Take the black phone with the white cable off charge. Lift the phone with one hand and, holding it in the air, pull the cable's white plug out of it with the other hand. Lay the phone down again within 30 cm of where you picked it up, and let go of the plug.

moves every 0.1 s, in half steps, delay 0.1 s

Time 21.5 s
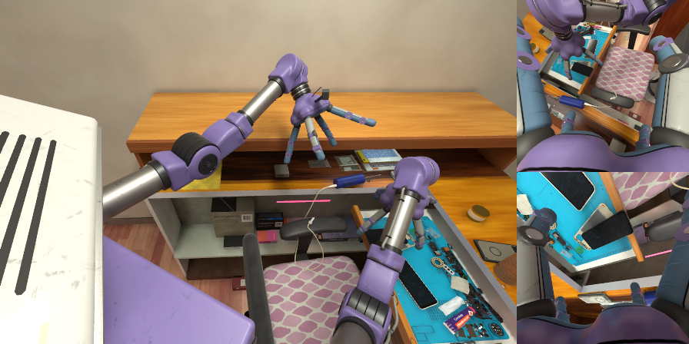C544 R631675371525596508469500595195t500390679i645500658m500610679r354500657 L561615397547566441455460420195t500610679i644500660m500390679r354500658

hold
hold
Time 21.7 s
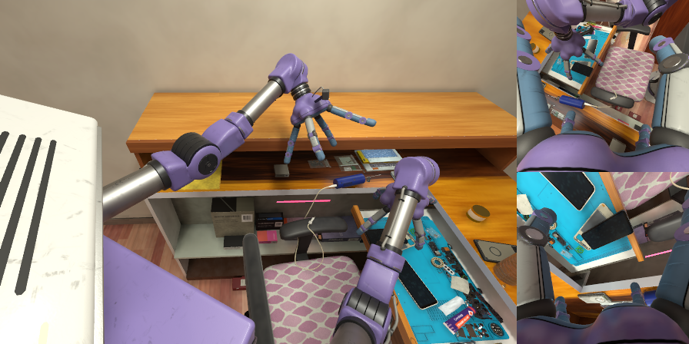C544 R631675371525596508469500595195t500390679i645500658m500610679r354500657 L561615397547566441455460420195t500610679i644500660m500390679r354500658

hold
hold
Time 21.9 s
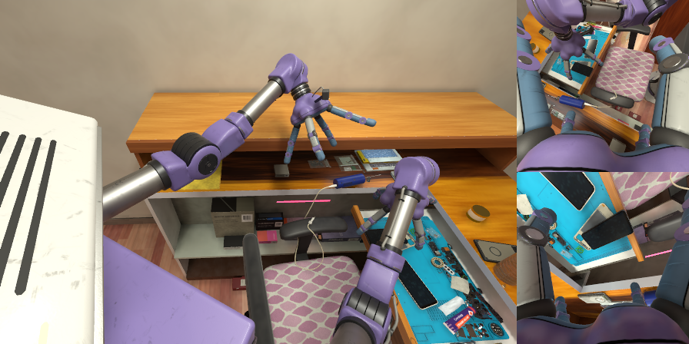C544 R631675371525596508469500595195t500390679i645500658m500610679r354500657 L561615397547566441455460420195t500610679i644500660m500390679r354500658

hold
hold
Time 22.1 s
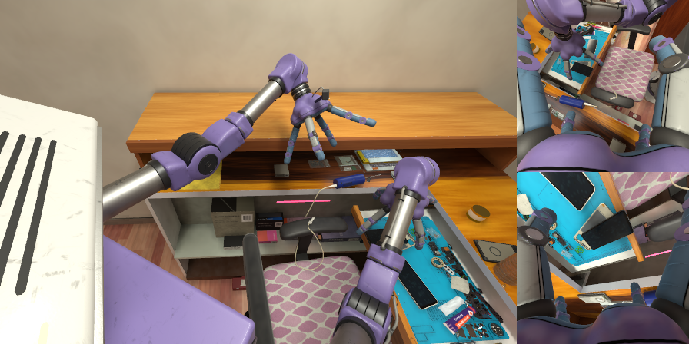C544 R631675371525596508469500595195t500390679i645500658m500610679r354500657 L561615397547566441455460420195t500610679i644500660m500390679r354500658

hold
hold
